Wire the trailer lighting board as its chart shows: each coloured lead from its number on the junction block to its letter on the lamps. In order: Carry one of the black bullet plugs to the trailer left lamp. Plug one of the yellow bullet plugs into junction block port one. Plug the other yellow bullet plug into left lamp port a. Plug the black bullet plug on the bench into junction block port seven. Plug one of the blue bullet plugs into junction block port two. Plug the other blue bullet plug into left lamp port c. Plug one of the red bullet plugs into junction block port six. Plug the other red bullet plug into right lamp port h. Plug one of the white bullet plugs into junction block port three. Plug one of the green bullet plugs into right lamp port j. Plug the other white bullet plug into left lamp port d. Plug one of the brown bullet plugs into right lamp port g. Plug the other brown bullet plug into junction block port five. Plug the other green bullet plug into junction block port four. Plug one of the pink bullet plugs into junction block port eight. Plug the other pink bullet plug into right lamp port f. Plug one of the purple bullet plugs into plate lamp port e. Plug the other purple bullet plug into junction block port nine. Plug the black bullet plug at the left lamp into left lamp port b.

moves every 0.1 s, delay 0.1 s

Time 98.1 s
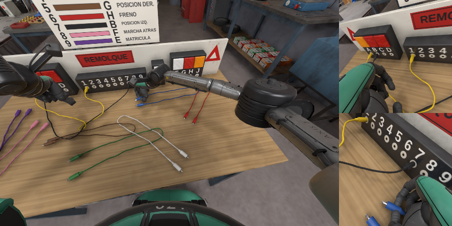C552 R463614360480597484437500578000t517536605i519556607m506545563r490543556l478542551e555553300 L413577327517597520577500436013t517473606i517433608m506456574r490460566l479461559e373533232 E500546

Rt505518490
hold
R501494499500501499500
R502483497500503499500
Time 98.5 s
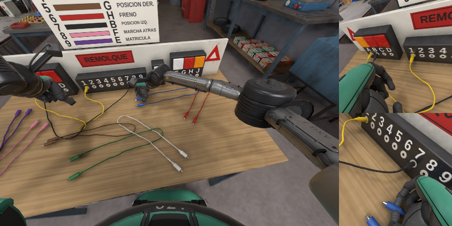C552 R463614360480597484437500578000t518536605i519556607m506545563r490543556l478542551e555553300 L413577327517597520577500436013t517473606i517433608m506456574r490460566l479461559e373533232 E500546

R505473490500510499500e518487503
R510469480500521499500e528485502
R515474472501529498500e529487501
R517483468501533498500
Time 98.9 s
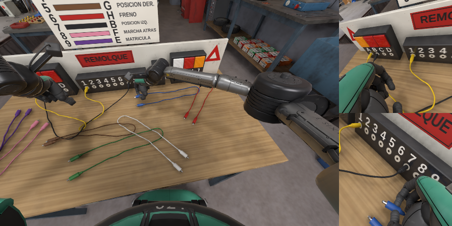C552 R464606356479597487448501586000t518536605i519556607m506545563r490543556l478542551e562549301 L413577327517597520577500436013t517473606i517433608m506456574r490460566l479461559e373533232 E500546

R518496467501534498500
R518507466500534497500
R517517469500528497500
R513524476500518498500
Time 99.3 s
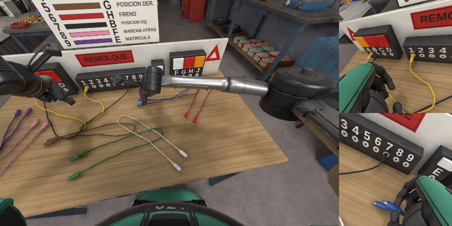C552 R472603342478597499497500600000t518536605i519556607m506545563r490543556l478542551e568548300 L413577327517597520577500436013t517473606i517433608m506456574r490460566l479461559e373533232 E500546

R508524485500509499500
R504520493
R501513498
R500510499
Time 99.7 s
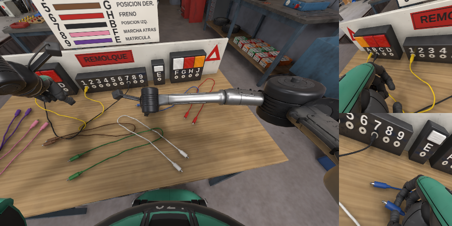C552 R475611337479598502509499600000t518536605i519556607m506545563r490543556l478542551e568551299 L413577327517597520577500436013t517473606i517433608m506456574r490460566l479461559e372533232 E500546

R500507499
R500505500
hold
R500501500
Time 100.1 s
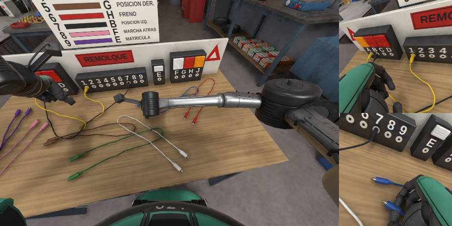C552 R475614337479598502509500600000t518536605i519556607m506545563r490543556l478542551e567553299 L413577327517597520577500436013t517473606i517433608m506456574r490460566l479461559e373533232 E500546

hold
hold
Rt502510496i502490494
Rt501500500i500499500
Rt500499500i500501500
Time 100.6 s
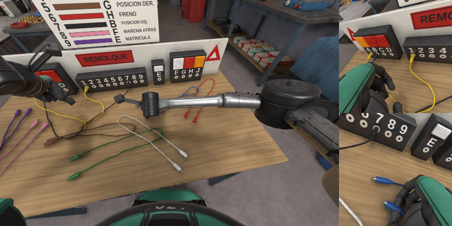C552 R475614337479598502508500600001t518535605i520556607m506545563r490543556l478542551e567553299 L413577327517597520577500436013t517473606i517433608m506456574r490460566l479461559e373533232 E500546

R500499500t500498500i499501500
Rt500498499i499501499
Rt500497500i499502499
Rt500492500i499509499m500499504r500498504l501498502
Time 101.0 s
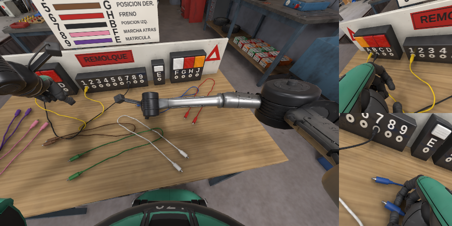C552 R475614337479598502508500600004t518533605i519559608m506545563r490543556l478542551e567553299 L413577327517597520577500436013t517473606i517433608m506456574r490460566l479461559e373533232 E500546

Rt499493501i499508500m500498507l500499503
Rt499497501m500498508r500498507l501498506
Rm500500506l500500504
Rm500501504r500499504l500500502
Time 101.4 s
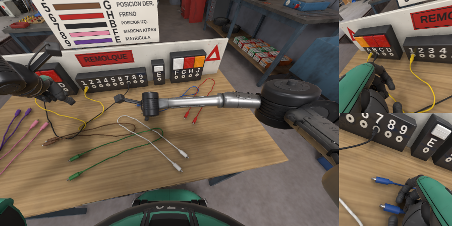C552 R475614337479598502508500600013t517526606i517567607m506543570r490541561l478540555e567553299 L413577327517597520577500436013t517473606i517433608m506456574r490460566l479461559e373533232 E500546

R500499500m500501503l500500502
R500495499r500500502
R500488499r500500502
R504482499500501500500l500500501
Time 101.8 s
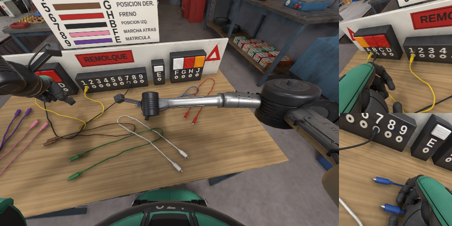C552 R475613337479598502508500600013t517527606i517567607m506544574r490540565l478540558e567552299 L413577327517597520577500436013t517473606i517433608m506456574r490460566l479461559e373533232 E500546

R512478499500503500500l500500501
R526476498500506500500
R542474496500510501500l501499501
R555475494500513501500 L504500500500496500500
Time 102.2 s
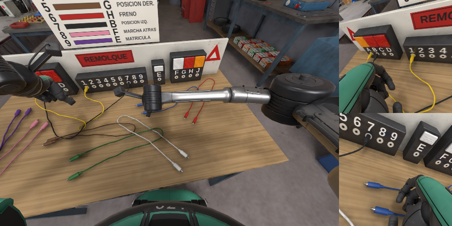C552 R480606337479598503512499599013t517527606i517567607m506544574r490540566l478540559e572549299 L413577327517597520577500436013t517473606i517433608m506456574r490460566l479461559e373533232 E500546

R561477493500514501500 L511502501500488500500
R562481493499514500500 L520504503500478500500
R562483493499515500500 L529507505500469501500e514478567
R562484494500515500500e544494472 L535508506500462501500e526475580
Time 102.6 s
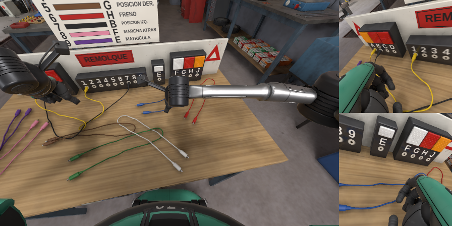C552 R505596334478597508533500595013t517527606i517567607m506544574r491540566l479539559e594543291 L418578328513596523588499453013t517473606i517433608m506456574r490460566l479461559e375529248 E500546

R563484494500515501500 L537508506500460501500e536479580
R563486493500514501500 L539509506500459500500e546484575
R563486492500514500500 L539510506500459501500e553483567
R563486493500514500500 L539509506500459501500e556479556
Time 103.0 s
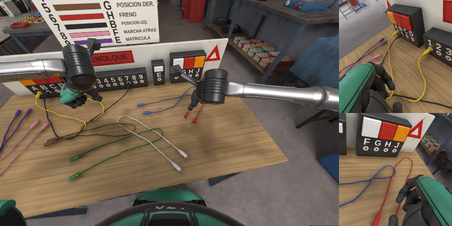C552 R530590332479597513551500586013t517527606i517567607m506544574r491540566l479539559e611541277 L432582330499596526600499506013t517473606i517433608m506456574r490460566l479461559e391521277 E500546

R563487493500514500500 L538510506500460500500e559480546
R563488493500513500500 L539510507500460500500e558484537
R562487493500512500500 L540511507500460500500e560487531
R562488492500512500500 L540513507500460500500e555499525
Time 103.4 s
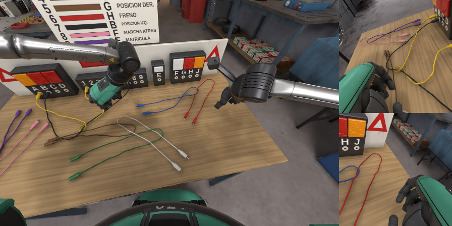C552 R552585330481597517564500577013t517527606i517567607m506544574r491540566l479539559e621537263 L445586332486597522585500552013t517473606i517433608m506456574r490460566l479461559e409516290 E500546

R562487493500511500500 L541512508501460499500e547511520
R556489494500509500500 L543515508501460499500e543522517
R546492495500506500500 L545519509501460499500
R533493497 L544520509500466499500
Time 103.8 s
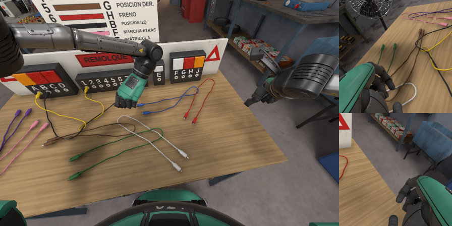C552 R576580328483597519575500566013t517527606i517567607m506544574r491540566l479539559e628533243 L461591335476596512545500590013t517473606i517433608m506456574r490460566l479461559e430518299 E500546

R522496498500501500500 L538521507500476499500
R512498498 L527519504501487499500
L515516502501494499500
L506510501
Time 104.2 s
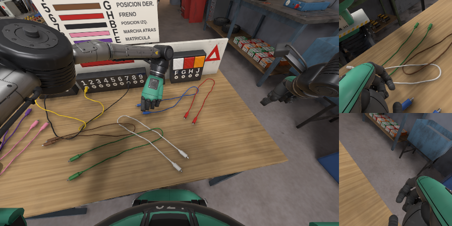C552 R587579327483597520577500564013t517527606i517567607m506544574r491540566l479539559e629531233 L478600337474597502509500600013t517473606i517433608m506456574r490460566l479461559e445530302 E500546

L502505501
hold
hold
hold
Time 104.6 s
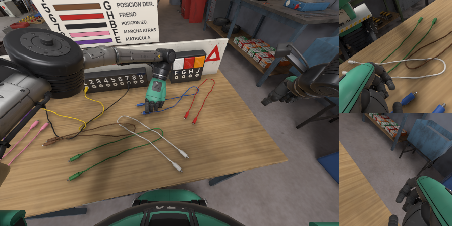C552 R587579327483597520577500564013t517527606i517567607m506544574r491540566l479539559e630531234 L479602338475597502508500600013t517473606i517433608m506456574r490460566l479461559e446531302 E500546

hold
hold
L499500500
hold
L499500500
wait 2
L498504500500493500500
L496510501500487501500
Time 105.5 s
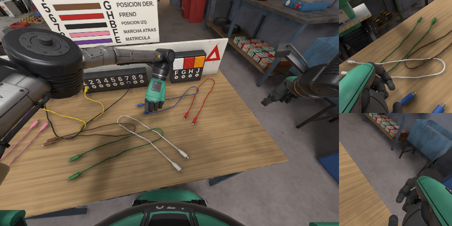C552 R587579327483597520577500564013t517527606i517567607m506544574r491540566l479539559e630531234 L478602338475597502508500600013t517473606i517433608m506456574r490460566l479461559e446531302 E500546

L495517502500485501500
L497519501500488500500
L498519500
L498516500
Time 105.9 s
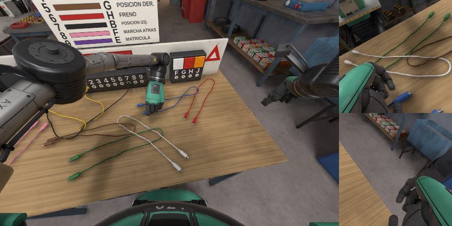C552 R587579327483597520577500564013t517527606i517567607m506544574r491540566l479539559e630531234 L477608338474597497489500599013t517473606i517433608m506456574r490460566l479461559e445537302 E500546

L499512500501500500500
L499508500
L500504499
hold
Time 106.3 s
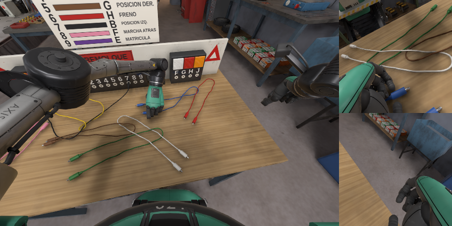C552 R587579327483597520577500564013t517527606i517567607m506544574r491540566l479539559e630531234 L476613338474597497488500599013t517473606i517433608m506456574r490460566l479461559e446539302 E500546

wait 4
Lt500500501
hold
hold
L500501500t501495500i501505500
Lt500495500
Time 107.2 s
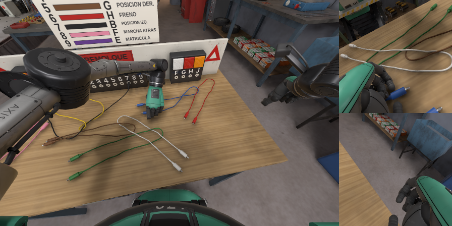C552 R587579327483597520577500564013t517527606i517567607m506544574r491540566l479539559e630531234 L477613338474597498488499599012t517472607i517434608m506456574r490460566l479461559e446539302 E500546

hold
Li501505500
Li500505500
Lt500498500i500505500
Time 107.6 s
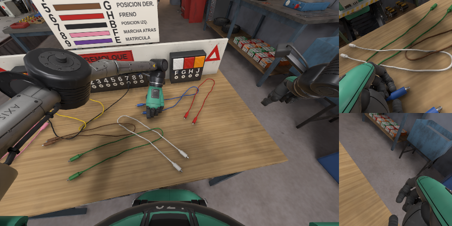C552 R587579327483597520577500564013t517527606i517567607m506544574r491540566l479539559e630531234 L477613338474597498488499599005t518468606i519440608m506456574r490460566l479461559e446539302 E500546

Lt500497500i500505500
Lt500498498i501503498
Lt501490494i502510493m500500497r500500498l500500499
Lt502482489i504517488r500500497l500500497
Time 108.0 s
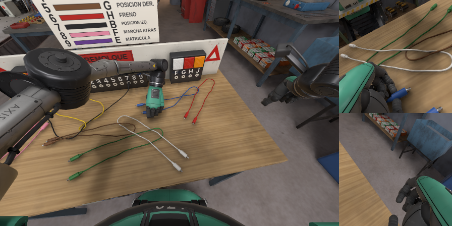C552 R587579327483597520577500564013t517527606i517567607m506544574r491540566l479539559e630531234 L477613338474597497488500599002t518467605i519443607m506456574r490460566l479461559e446539302 E500546

Lt502482490m500500497
Lt502486494i503514493m500500497r500500497
Lt501491497i502510496m500500497r500500497l501499498
Lt501492497i502509496m500500497l501499498
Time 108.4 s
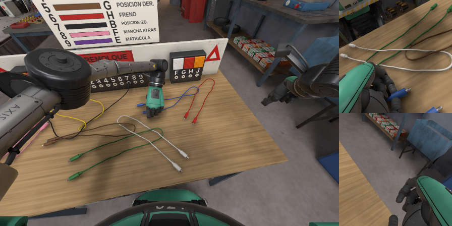C552 R587578327483597520577500564013t517527606i517567607m506544574r491540566l479539559e630531234 L477613338474597497489500599000t518465605i519444607m506456570r490460563l479461556e446539302 E500546

L500499500m500500497r500500497l501499498
L500498500m500500497l500500498
L501494500m500500497r500499497l500500498
L501490500
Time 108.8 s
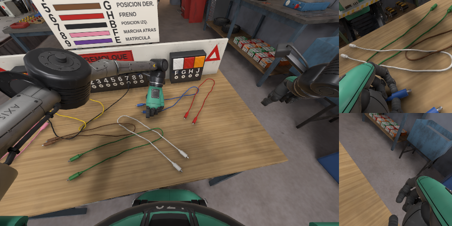C552 R587579327483597520577500564013t517527606i517567607m506544574r491540566l479539559e630531234 L477613338474597497489500599000t517465606i520444608m506456566r490460559l479460553e446539302 E500546

L502486500m500499497r500499498l500499498
L503482500
L503478500r499499498
L503477500
